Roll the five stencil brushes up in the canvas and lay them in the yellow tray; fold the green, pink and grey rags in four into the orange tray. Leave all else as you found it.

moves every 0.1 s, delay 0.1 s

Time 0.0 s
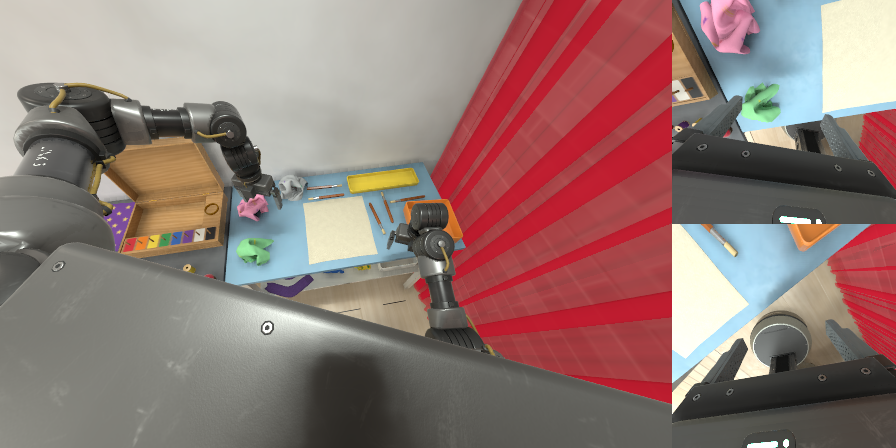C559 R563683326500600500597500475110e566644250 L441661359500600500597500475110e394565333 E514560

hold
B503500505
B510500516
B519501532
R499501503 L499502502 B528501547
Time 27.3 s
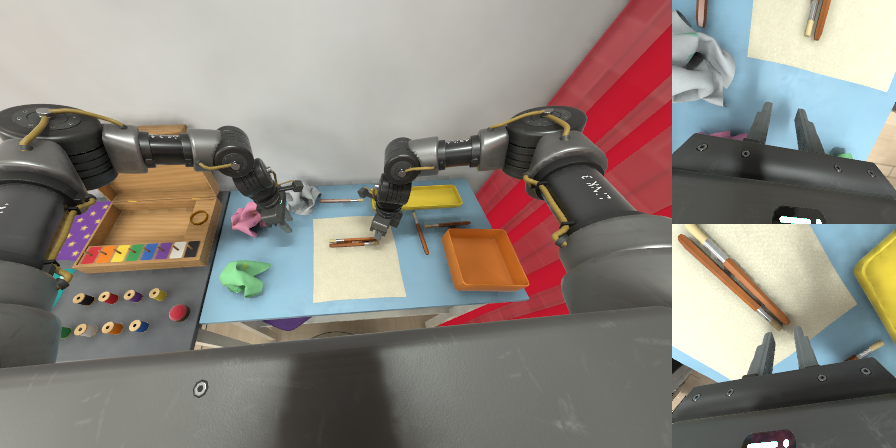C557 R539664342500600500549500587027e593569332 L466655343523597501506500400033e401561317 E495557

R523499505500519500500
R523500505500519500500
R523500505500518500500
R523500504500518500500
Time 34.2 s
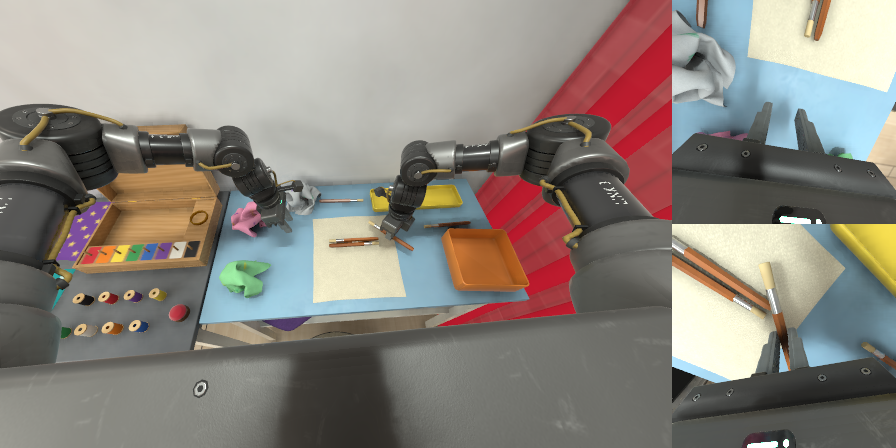C557 R546666341500600500560500580013e599570329 L466655343523597501506500400033e401561317 E495557

R478500494500482500500
R478500494500482500500e479498506
R477500494500482500500e478497506
R477500494500482500500e479499505
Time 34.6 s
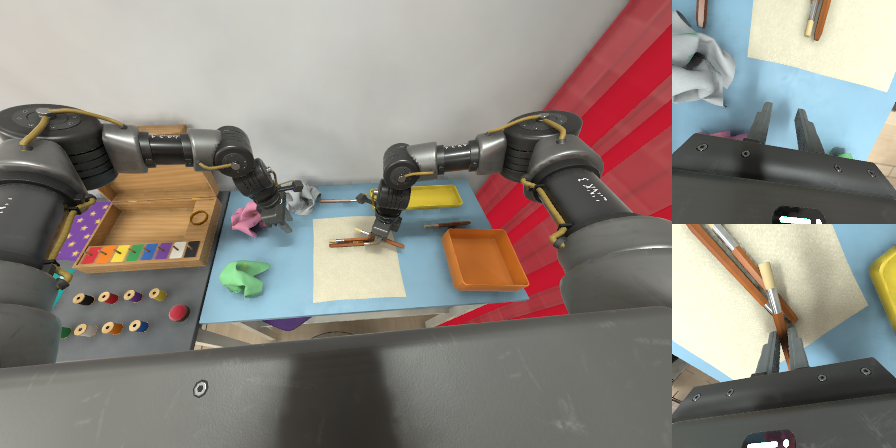C557 R537666338500600500537500593013e590571332 L466655343523597501506500400033e401561317 E495557

R478500494500482500500e477498505
R478500494500483500500
R479500494500484500500
R480501494500485501500
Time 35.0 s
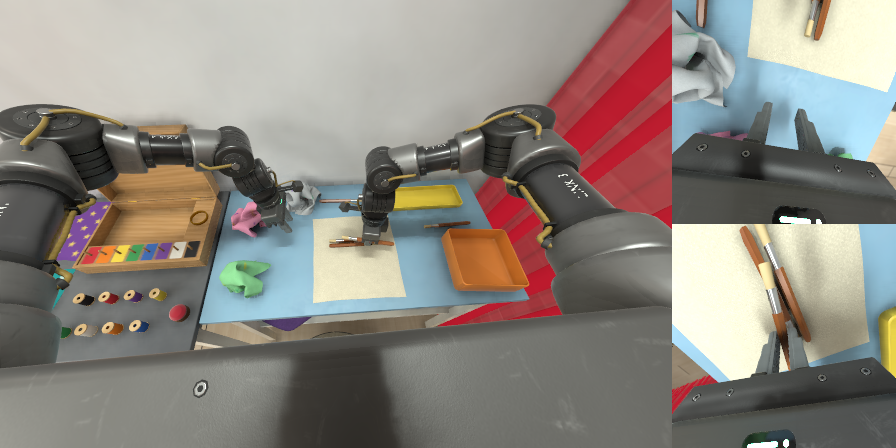C557 R527666336501600500512500599013e581570334 L466655343523597501506500400033e401561317 E495557

R484504496500489501500
R488508497500493500500
R492510499
R495511499
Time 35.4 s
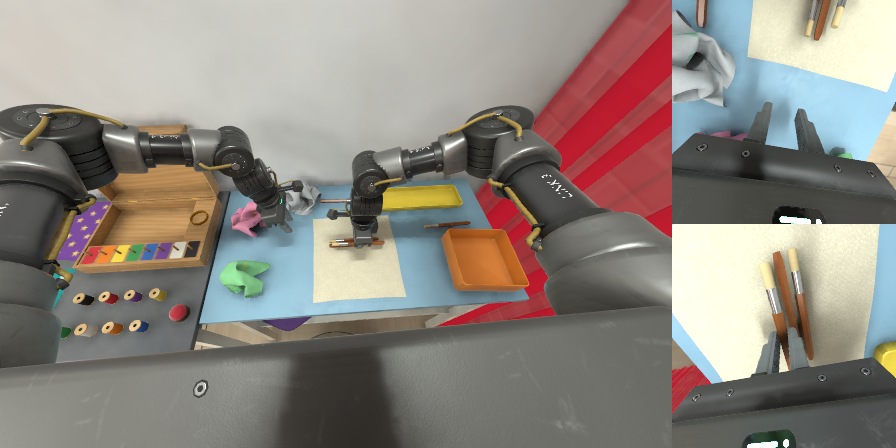C557 R520668334500600500495500600013e574571335 L466655343523597501506500400033e401561317 E495557

R497511499
R498509499
R498505500
R499503500500499500500
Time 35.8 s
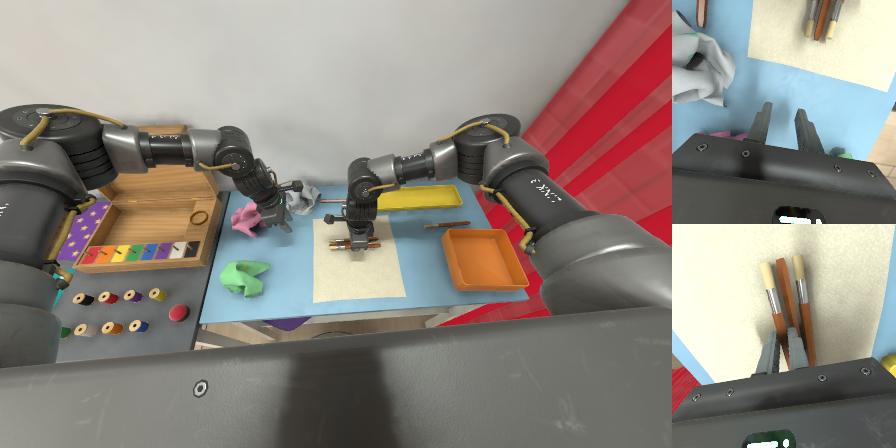C557 R519672334500600500494500600013e572574334 L466655343523597501506500400033e401561317 E495557

hold
hold
hold
R500500500500500500511
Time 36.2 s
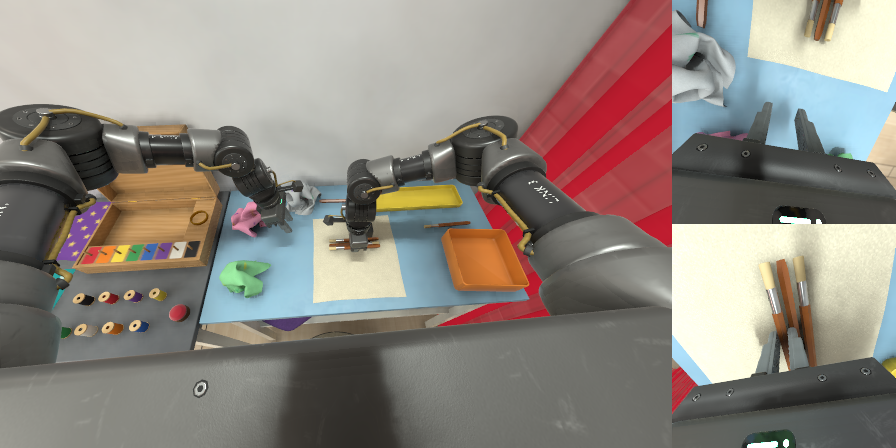C557 R518673334500600500493500600013e571575334 L466655343523597501506500400033e401561317 E495557

hold
hold
hold
hold
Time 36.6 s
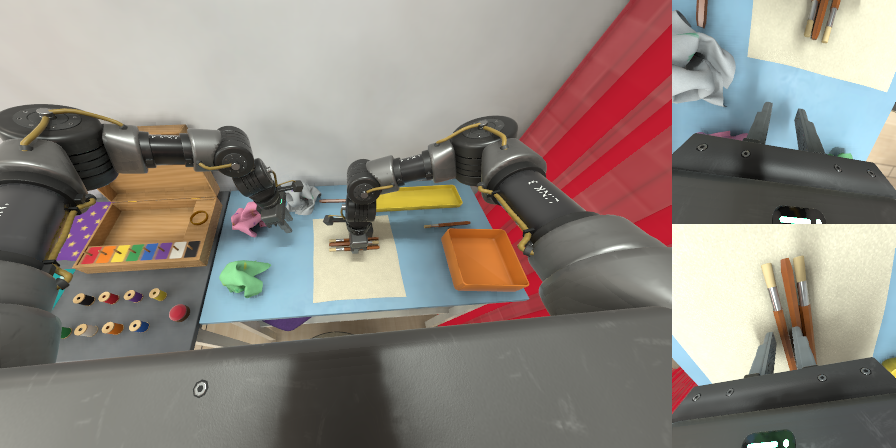C557 R518673334500600500493500600024e571575334 L466655343523597501506500400033e401561317 E495557

hold
hold
hold
hold
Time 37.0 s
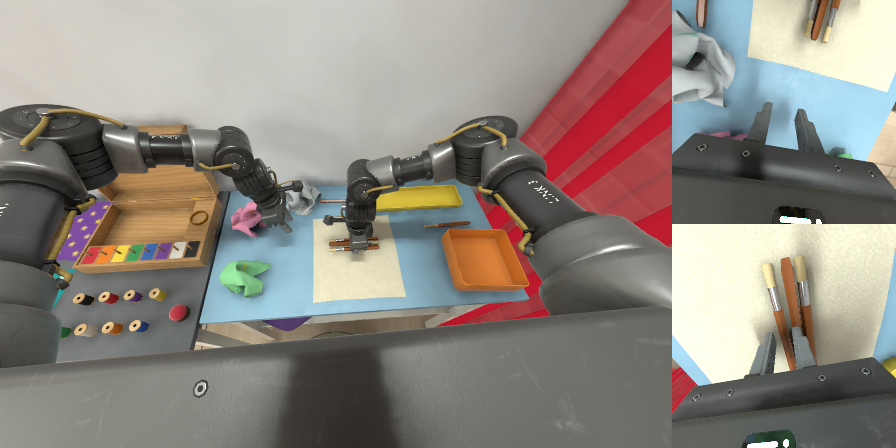C557 R518673334500600500493500600024e571575334 L466655343523597501506500400033e401561317 E495557

hold
R500498500
R500496500
R501491501
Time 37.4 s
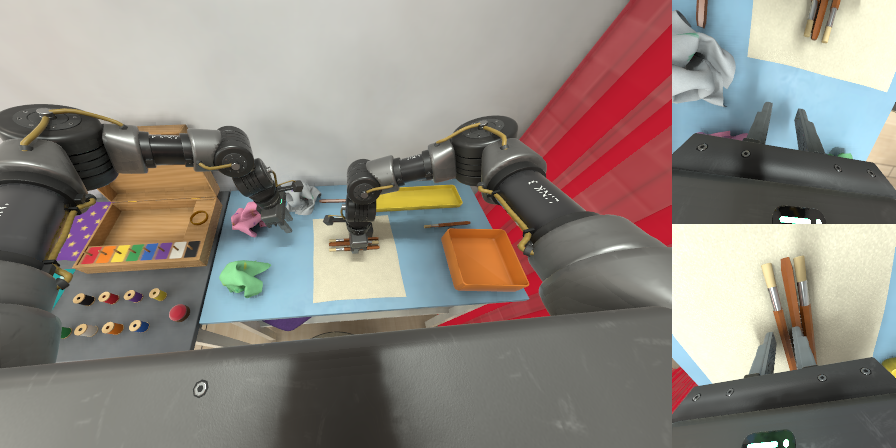C557 R518673334500600500493500600024e571575334 L466655343523597501506500400033e401561317 E495557

R503485502
R508481504
R513480505
R521483508
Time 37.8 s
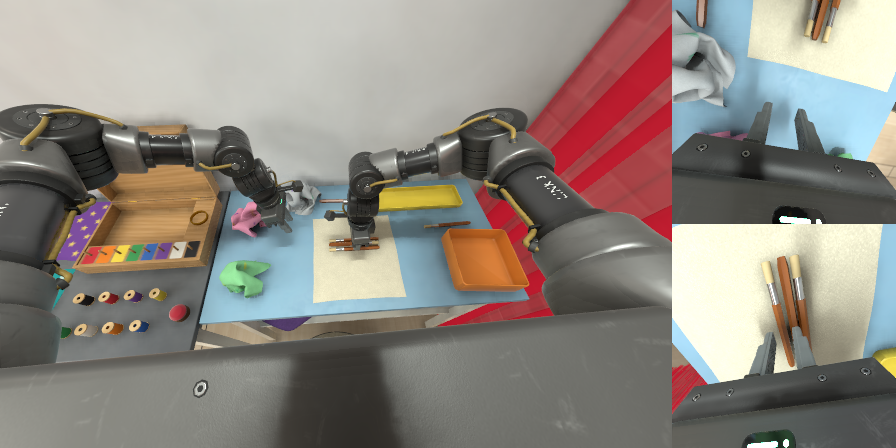C557 R520667335500600500493500600024e574571335 L466655343523597501506500400033e401561317 E495557

R530487513
R538491515e534488496
R540493516500500500503e536488494
R541494516e534489493
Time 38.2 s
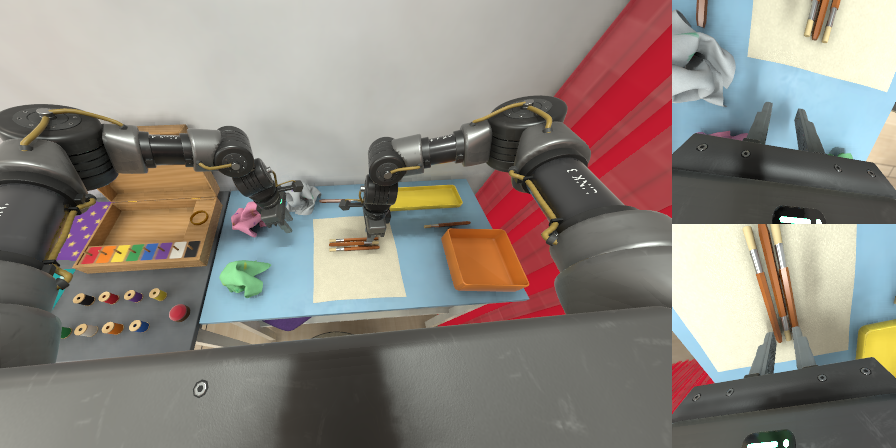C557 R532662340500600500493500600024e585566334 L466655343523597501506500400033e401561317 E495557

R541494517
R542493517
R544493517
R543494516
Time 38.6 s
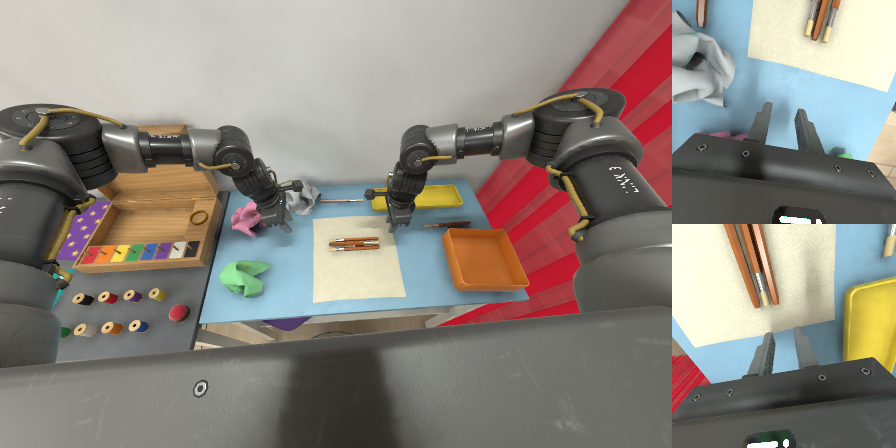C557 R549659347500600500493500600027e600561330 L466654343523597501506500400033e401560317 E495557

R542495516
R542496513500500498500e522490489
R543497511501500497500
R544499509501499496500
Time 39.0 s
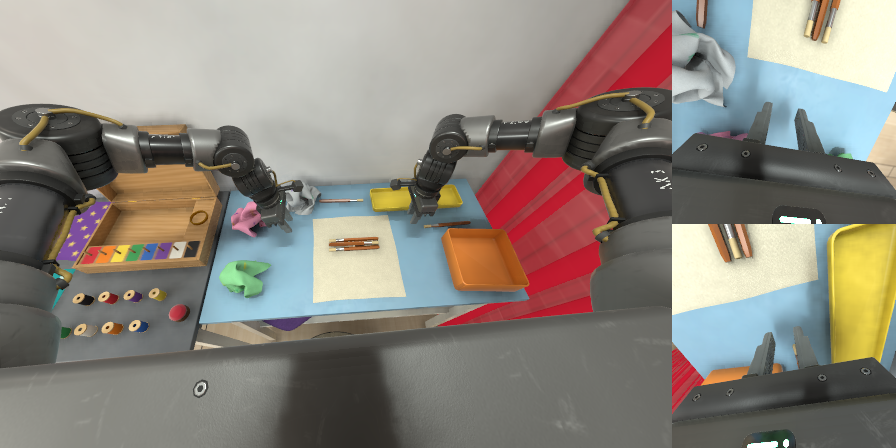C557 R567657353501600499493501600027e611558325 L466655343523597501506500400033e401561317 E495557

R546501506500499495500
R546501505500499495500
R545501505501498495500
R540503504501498495500
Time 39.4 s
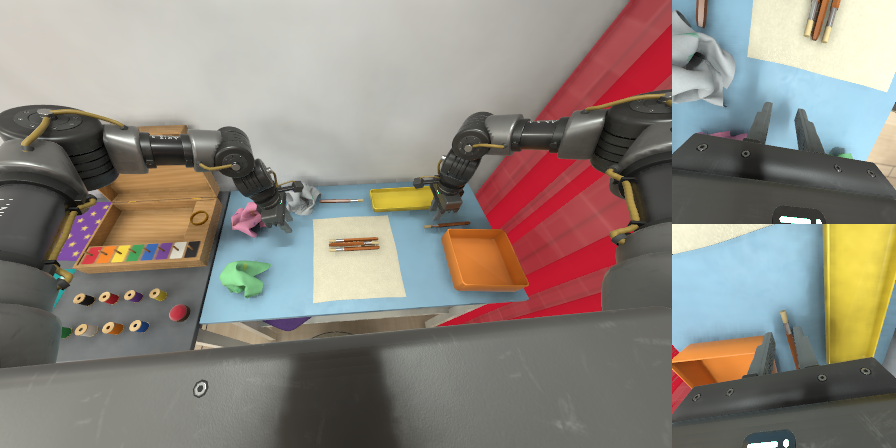C557 R586657356507600500492501600027e619557321 L466655343523597501506500400033e401561317 E495557

R534505504501499495500
R524507503
R515509502500500498500
R506507500
